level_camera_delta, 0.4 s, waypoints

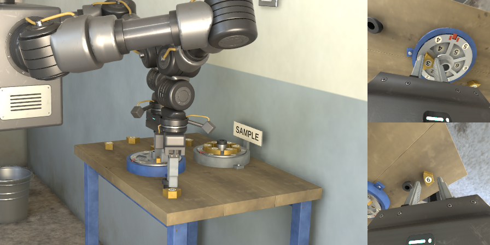R -15 454 1413, 0 100 -1, 9 -1 -100, 42. L -49 454 1613, 0 100 0, -47 0 88, 25. Base. Camera 500, 1 22 98, 100 -3 0

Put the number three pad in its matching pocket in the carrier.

R500500500 L500501500500500500515 B500500500
